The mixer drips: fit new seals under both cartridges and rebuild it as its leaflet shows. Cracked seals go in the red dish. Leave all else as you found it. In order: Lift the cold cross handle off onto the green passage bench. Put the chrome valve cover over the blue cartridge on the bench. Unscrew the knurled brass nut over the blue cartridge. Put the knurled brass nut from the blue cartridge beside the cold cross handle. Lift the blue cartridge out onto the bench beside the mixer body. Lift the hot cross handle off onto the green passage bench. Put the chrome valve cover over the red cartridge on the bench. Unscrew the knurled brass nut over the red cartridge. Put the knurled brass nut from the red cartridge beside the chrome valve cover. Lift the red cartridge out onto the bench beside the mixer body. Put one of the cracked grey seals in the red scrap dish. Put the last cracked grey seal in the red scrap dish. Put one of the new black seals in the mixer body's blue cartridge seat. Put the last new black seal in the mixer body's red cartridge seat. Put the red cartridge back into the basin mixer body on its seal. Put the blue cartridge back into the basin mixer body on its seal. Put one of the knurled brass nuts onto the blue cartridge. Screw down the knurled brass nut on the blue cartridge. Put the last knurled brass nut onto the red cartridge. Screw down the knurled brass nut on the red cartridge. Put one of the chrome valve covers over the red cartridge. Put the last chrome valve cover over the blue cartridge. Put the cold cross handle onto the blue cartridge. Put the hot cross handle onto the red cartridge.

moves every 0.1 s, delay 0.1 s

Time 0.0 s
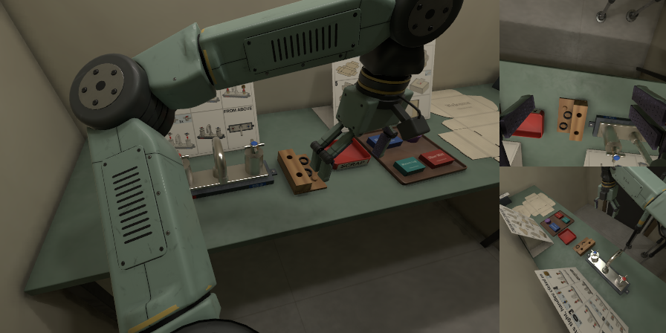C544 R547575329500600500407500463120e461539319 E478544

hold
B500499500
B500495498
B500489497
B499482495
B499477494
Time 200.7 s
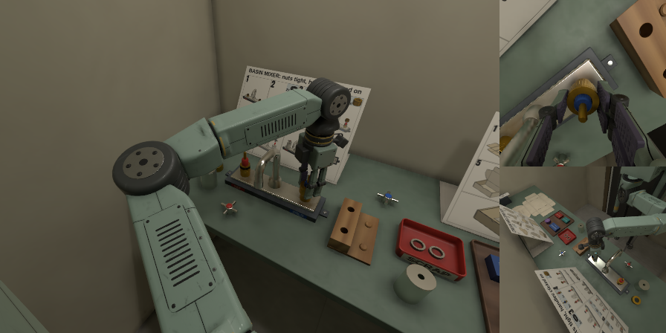C539 R540611364500600500525500403039e463563319 E531540

R500501499500557500500e499497499
R500501499500557500500
R500501499500558500500
R500501499500557500500
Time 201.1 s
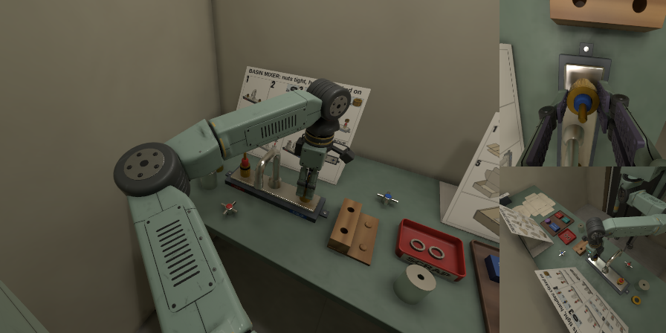C539 R540611364500600500447500415039e463564319 E531540

R500501499500557500500e498502499
R500501499500557500500e500491498
R500501499500557500500
R500501499500556500500
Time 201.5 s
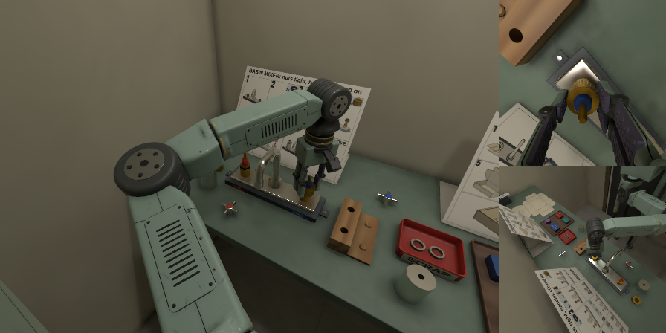C539 R541611364500600500402500480039e463564319 E531540

R500501499500558500500
R500501499500554500500
R500501500500534500500
hold
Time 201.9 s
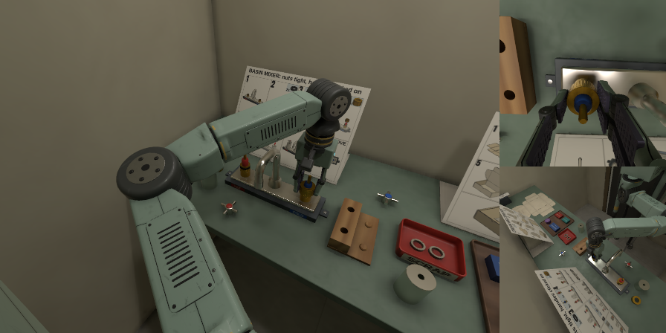C539 R541611363500600500416500554039e463567319 E531540

R500501500500502500500
hold
R500501500500500500514
R500501500500500500509
hold
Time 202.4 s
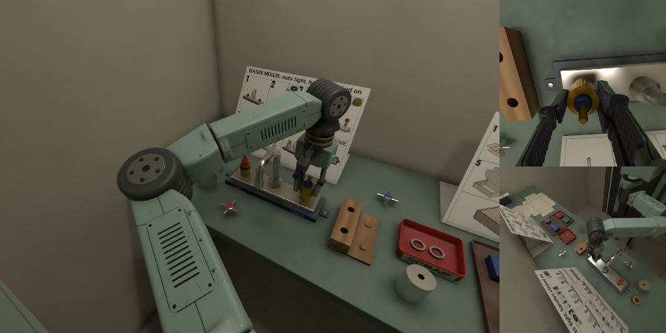C539 R541611363500600500419500558039e463567320 E531540

hold
R499500500500496500500
R499500500500478500500
R500500500500457500500
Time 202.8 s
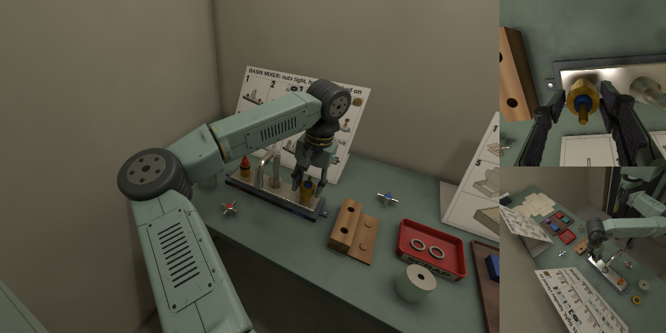C539 R540611363500600500418500557048e463567320 E531540

R501500500500446500500
R500499500500445500500
R500499500500443500500
R500500500500444500500
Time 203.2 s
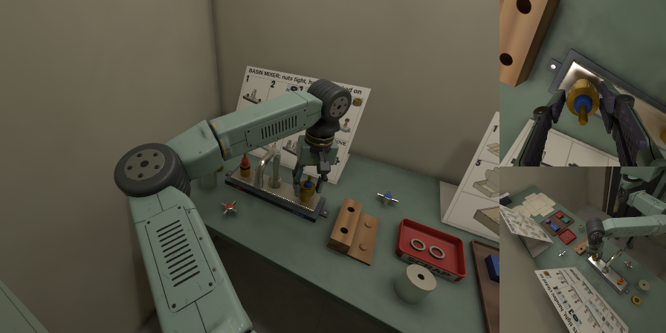C539 R540611363500600500400500491048e463564319 E531540

R500500500500445500500
R500500500500444500500
R500500500500444500500
R500500500501444500500
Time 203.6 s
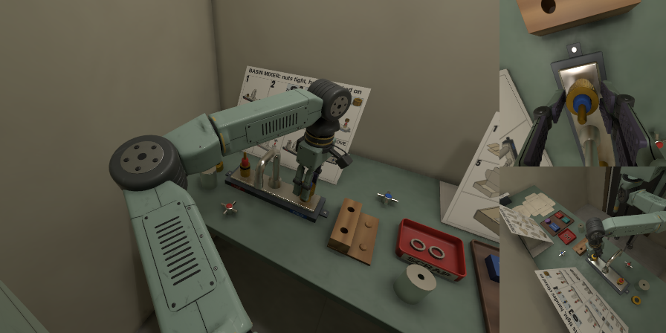C539 R540611363499600500438499422048e463560318 E531540

R500500500501444500500
R500500499500445499500
R500499500500444499500
R499499500500443500500
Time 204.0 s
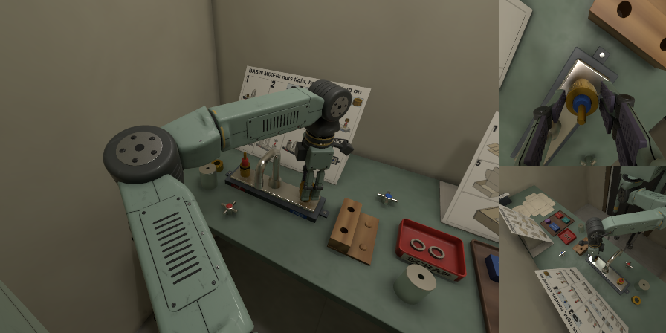C539 R541611363500600500513500401048e463555316 E531540

R500500500500443500500
R500500500500443500500e500498499
R500500500500444500500
R500500500500444500500e500503501
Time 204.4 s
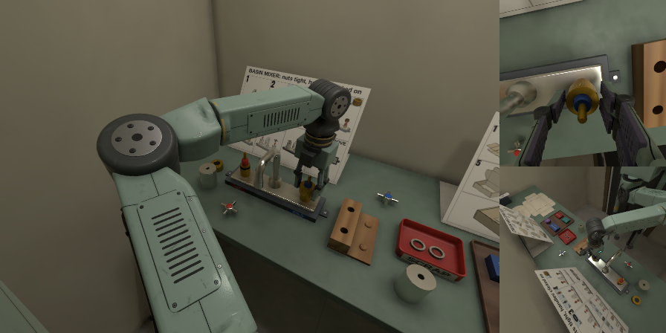C539 R540611363500600500581500442048e464550315 E531540

R500499500500444500500e499503501
R500500500500444500500
R500500500500443500500e501498500
R500500500500443500500e500502501
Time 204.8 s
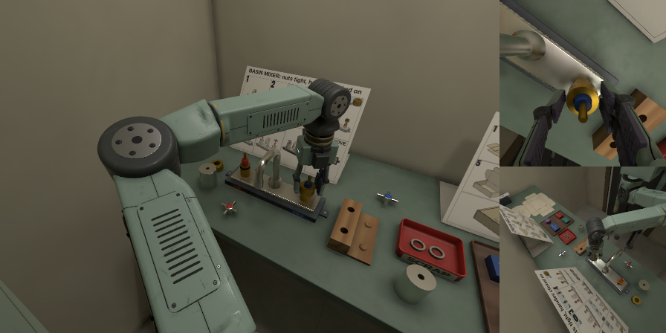C539 R540611363500600500598500518048e464550315 E531540

R500500500500444500500
R500500500500443500500e500502501
R500500500500445500500e500504501
R500500500500448500500
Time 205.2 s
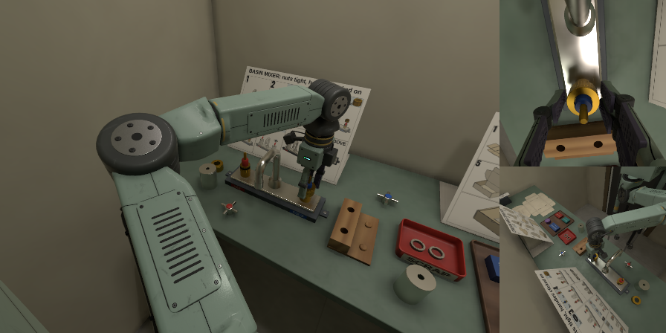C539 R540611363500600500554500584048e464550315 E531540

R500500500500466500500
R500499500500487500500
R500500500500498500500
R500500500500500500477
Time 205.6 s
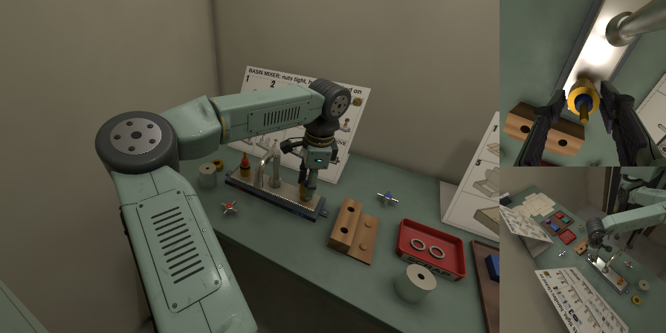C539 R540611363500600500508500600048e464549315 E531540

hold
hold
hold
hold
hold
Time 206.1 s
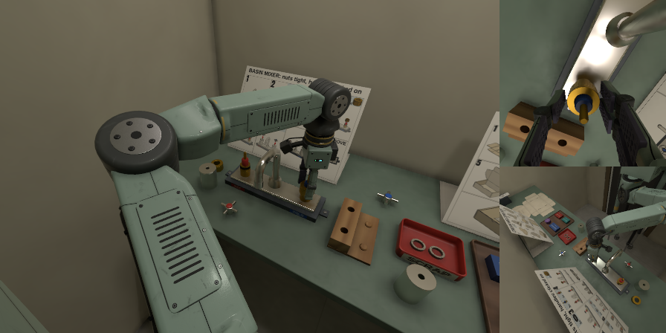C539 R540611363500600500507500600047e464549315 E531540

hold
hold
hold
hold
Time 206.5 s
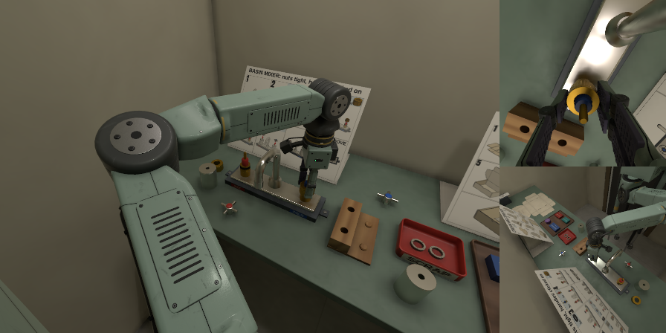C539 R540611363500600500508500600039e464549315 E531540

hold
hold
R500500500500522500500
R500500500500545500500
R500500500500556500500
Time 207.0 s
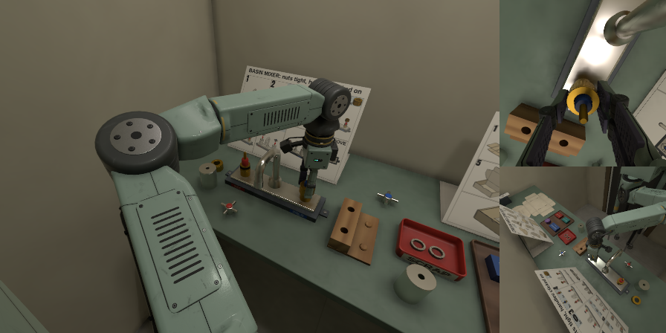C539 R540611363500600500519500598039e464549315 E531540

R500500500500556500500
R500500500500557500500
R500500500500556500500e499516505
R500500500500558500500
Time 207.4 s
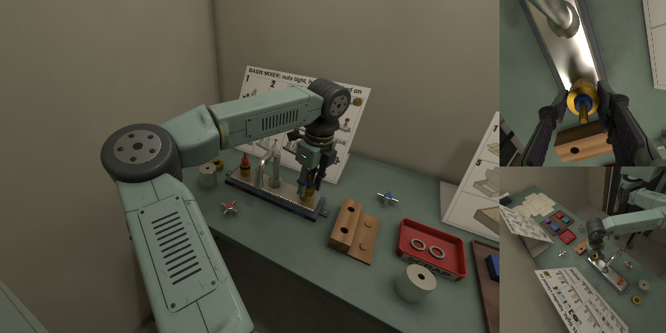C539 R540611363500600500583500555039e463555316 E531540

R500500500500558500500
R500500500500557500500
R500500500500557500500
R500500500500557500500
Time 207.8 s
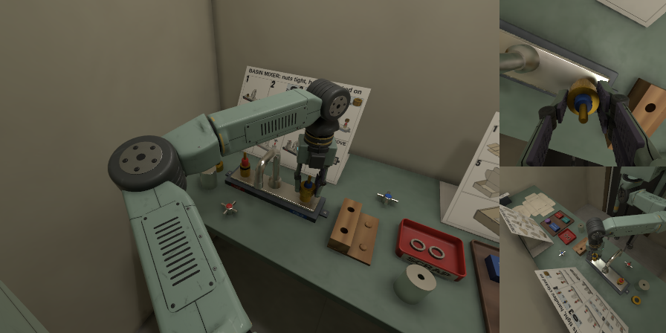C539 R540611363500600500597500477039e463561318 E531540

R500500500500557500500
R500500500500557500500
R500500499500557500500e500501500
R500500499500557500500e500495499
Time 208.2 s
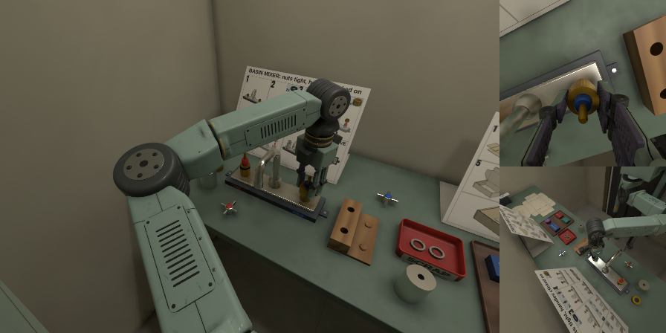C539 R540611363500600500549500413039e463565319 E531540

R500500499500557500500
R500500499500556500500
R500500499500557500500
R500500499500558500500e500496499
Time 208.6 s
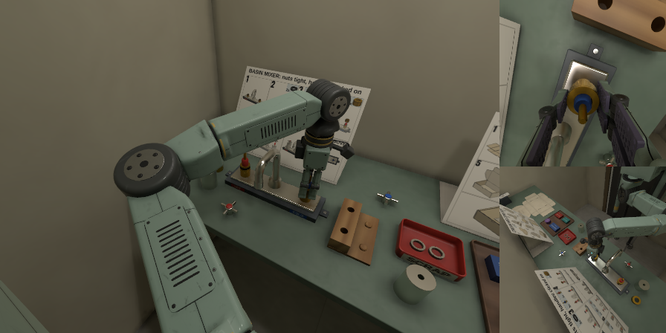C539 R540611363500600500471500404039e463565319 E531540

R500500499500556500500
R500500499500557500500e499499499
R500500499500558500500
R500500499500557500500
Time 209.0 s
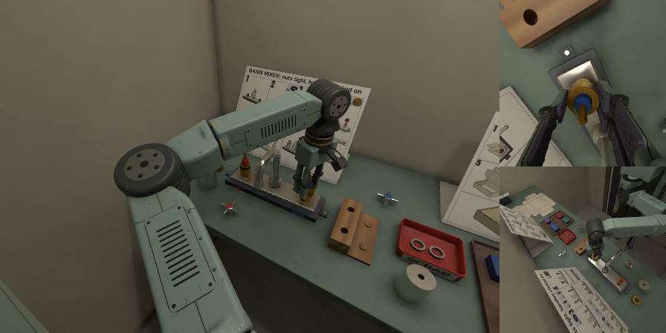C539 R540611363500600500410500456039e463565319 E531540

R500500499500557500500e499493498
R500500499500557500500
R499500499500552500500
R499500500500534500500
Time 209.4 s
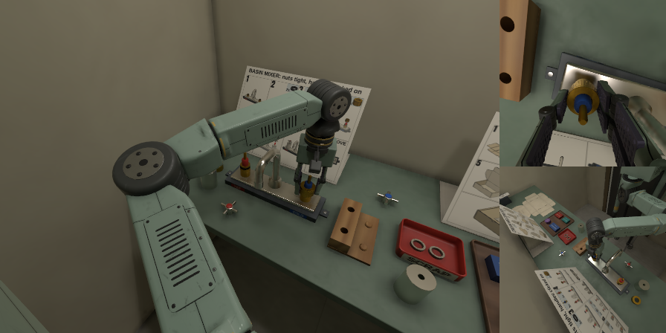C539 R541611363500600500406500535039e463564319 E531540

R500500500500514500500
hold
hold
R500500500500500500515
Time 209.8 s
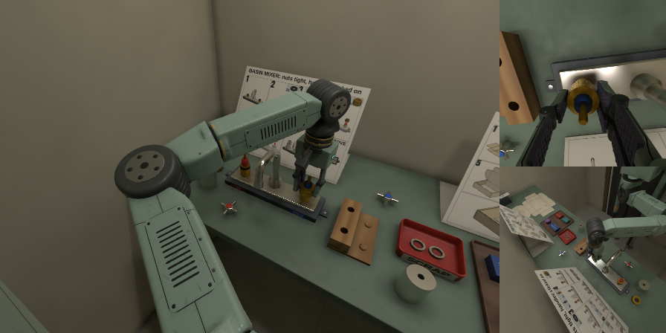C539 R541611363500600500422500562039e463565319 E531540

R499500500500500500509
hold
hold
R501500500500496500500
